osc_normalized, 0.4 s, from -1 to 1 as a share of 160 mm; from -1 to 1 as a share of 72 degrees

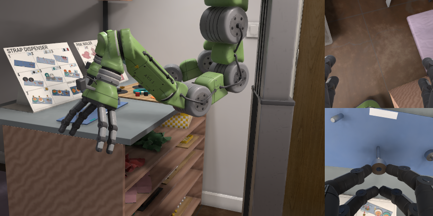R 630 -179 85, 34 -1 -94, 5 100 1, 18, tips 18 -17 146, 18 17 146, -18 7 143, -18 -8 143. L 425 542 133, 30 30 -91, 82 -57 8, 126, tips 18 74 147, 18 -74 147, -18 -74 147, -18 74 147. Base. Camera 144 1447 449, 9 -97 -24, -99 -10 3

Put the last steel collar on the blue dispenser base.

[-0.001, -0.004, -0.045, 0.000, 0.000, 0.000, 0.95, 0.000, 0.000, 0.000, 0.000, 0.000, 0.000, 0.000, 0.000, 0.000, 0.000, 0.000, 0.000, 0.000, 0.000, 0.000, 0.000, 0.000, 0.000, -1.00, 0.000, 0.000, 0.000, 0.000, 0.000, 0.000, 0.000, 0.000, 0.000, 0.000, 0.000, 0.000, 0.000, 0.000, 0.000]
